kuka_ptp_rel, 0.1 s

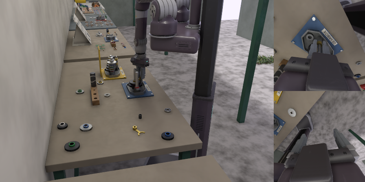R joints 54 20 9 127 1 24 -54, 239 -434 311, 0 0 -100, 0 -100 0, 94. L joints -49 28 78 67 4 7 -67, 243 -27 73, -1 0 -100, -93 38 1, 19. Torso joints 925. Base. Camera -217 1331 648, 31 -85 -43, -94 -33 -1

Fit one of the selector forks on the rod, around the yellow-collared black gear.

L: GRIP(0.0)
